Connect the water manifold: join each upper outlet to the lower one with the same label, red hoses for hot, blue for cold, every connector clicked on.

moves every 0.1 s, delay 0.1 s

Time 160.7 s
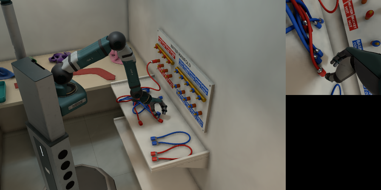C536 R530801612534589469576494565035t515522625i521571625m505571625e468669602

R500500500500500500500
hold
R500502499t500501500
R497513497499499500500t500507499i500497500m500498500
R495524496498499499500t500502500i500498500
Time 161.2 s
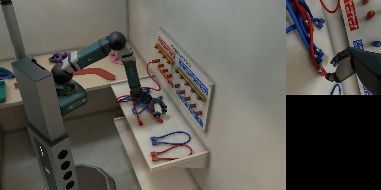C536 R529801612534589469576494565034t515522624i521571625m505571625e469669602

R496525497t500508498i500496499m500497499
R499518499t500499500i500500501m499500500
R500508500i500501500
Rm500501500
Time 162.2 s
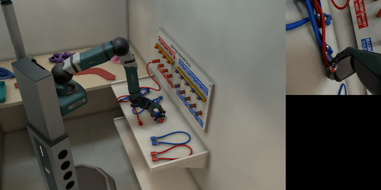C536 R528810611535588468575494566020t515529624i521564625m504564626e472677603

R500501500t500518498i500489499m500485497
Rt500525495i500488499m501484496
Rt500531491i499486497m501485495
Rt499530490i499486495
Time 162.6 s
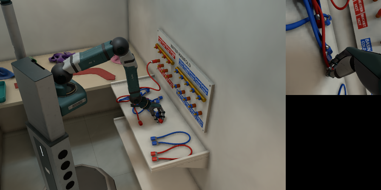C536 R528810611535588468575494566016t515529627i522560627m503561628e472677603

Rt498526491i499486495
hold
hold
R500492499
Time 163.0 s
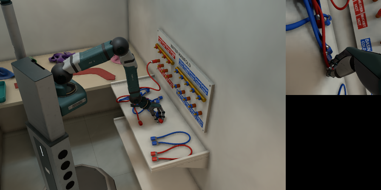C536 R528810611535588468575494566015t513530627i523559627m503561629e472677603

R500479499499499500500
R501463499499499500500
R502451499498499501500
R504443497497498502500
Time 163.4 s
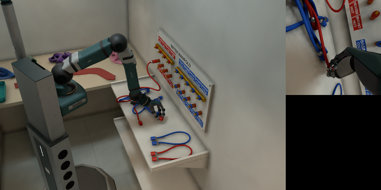C536 R528799611535588467574495567015t512530626i523558627m503561629e466665601

R506441495496497502500
R507440494495497502500
R507440494495497503500
R508439494495497503500
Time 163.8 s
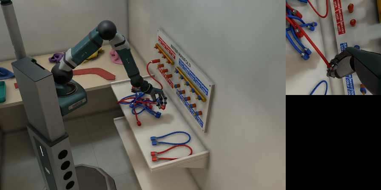C536 R530777609534587464572501569015t512530626i523558627m503561629e456651599

R508439494495497502500
R508439494495496502500
R508439494495496503500
R509439494495497503500
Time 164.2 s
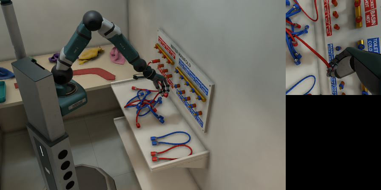C536 R533752607533585459568508573015t512530626i523559627m503561629e440638595

R508440494495497503500
R508440494495496503500
R508439494495496502500
R508439494496496502500
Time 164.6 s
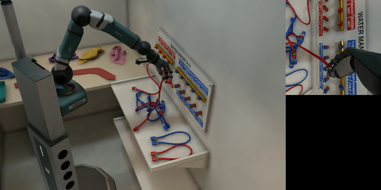C536 R536727604532583455563516576015t512530626i523559627m503561629e429632593

R508439494496497503500
R507440494496496503500
R507440494496496503500
R508441494496496503500
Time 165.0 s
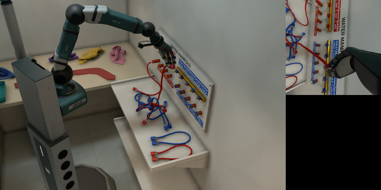C536 R540701602532581452559523578015t512531626i523559627m503561629e423629591

R508440494496496503500
R508441493496496503500
R508440493496496503500
R507440493496496503500
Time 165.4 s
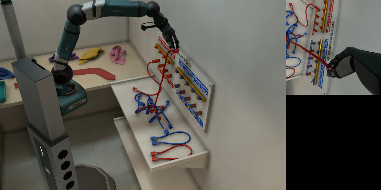C536 R543676599532580449553530579015t512531626i523559627m503561629e426630591

R507441494496496502500
R507450494497496502500
R506462495497497502500
R503479496
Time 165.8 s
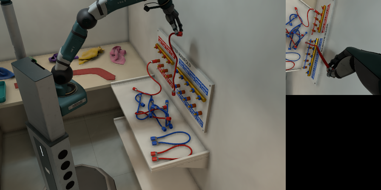C536 R545652597532578446547536581015t512531626i523558627m503562629e438636592

hold
hold
hold
R501500500
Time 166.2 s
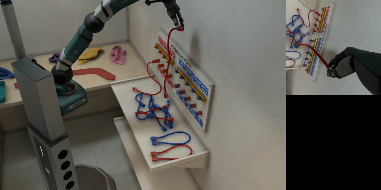C536 R546647596532578446545538581015t512531626i523558627m503562629e444640593

hold
hold
hold
hold
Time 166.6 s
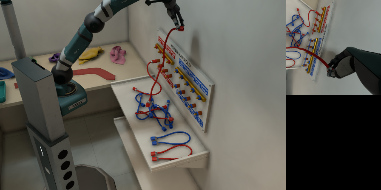C536 R546647596532578446545538581015t511531626i523558627m503562629e444640593

hold
hold
hold
hold
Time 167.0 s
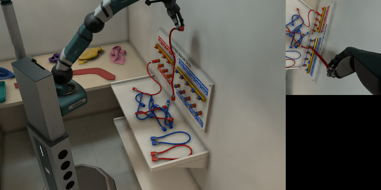C536 R546647596532578446545538581015t511531626i523558627m503562629e444640593

hold
hold
hold
hold
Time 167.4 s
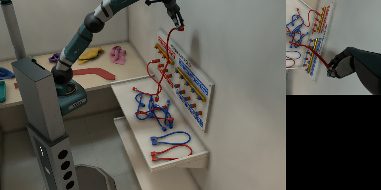C536 R546647596532578446545538581015t511531626i523558627m503562629e444640593

hold
hold
hold
hold
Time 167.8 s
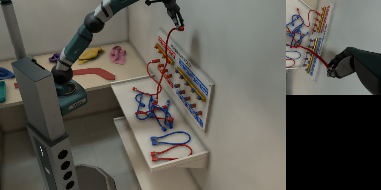C536 R546647596532578446545538581015t511531626i523558627m503562629e444640593

hold
hold
hold
hold
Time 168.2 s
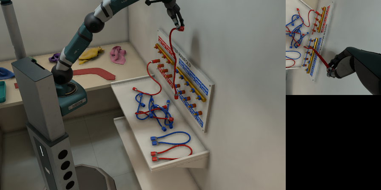C536 R546647596532578446545538581015t511531626i523558627m503562629e444640593

hold
hold
hold
hold
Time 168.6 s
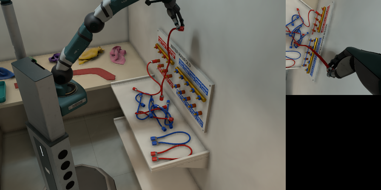C536 R546647596532578446545538581015t511531626i523558627m503562629e444640593

hold
hold
hold
hold
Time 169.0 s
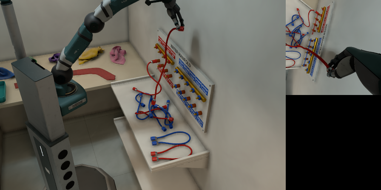C536 R546647596532578446545538581015t511531626i523558627m503562629e444640593

hold
hold
hold
hold
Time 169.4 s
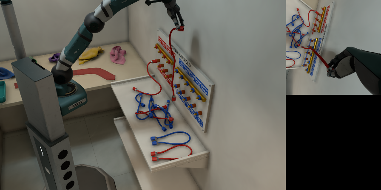C536 R546647596532578446545538581015t511531626i523558627m503562629e444640593

hold
hold
hold
hold
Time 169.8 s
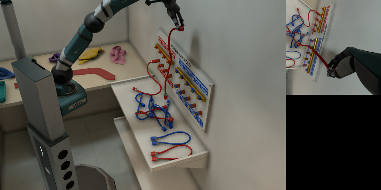C536 R546647596532578446545538581015t511531626i523558627m503562629e444640593

R497503511500498500500
R494507523500495500500
R489512537499492501500
R486516548499489501500
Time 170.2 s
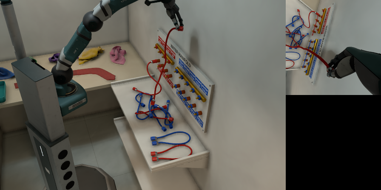C536 R545648600534578447543538582015t511531626i523558627m503562629e441638594

R485519556499488501500
R484519559499487500500
R484519560499487500500
R484520560499487501500
